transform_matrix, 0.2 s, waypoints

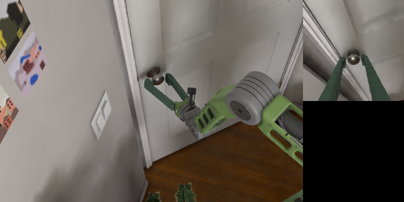R 236 -838 912, 2 -94 -33, -96 7 -26, 71. Camera 628 -14 2297, -20 -47 -86, -87 49 -7
matrix: -0.265 -0.964 0.020 0.236 -0.327 0.071 -0.942 -0.838 0.907 -0.256 -0.334 0.912; gripper: 0.071

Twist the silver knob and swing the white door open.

matrix: -0.264 -0.964 0.024 0.236 -0.329 0.066 -0.942 -0.858 0.907 -0.256 -0.335 0.905; gripper: 0.031
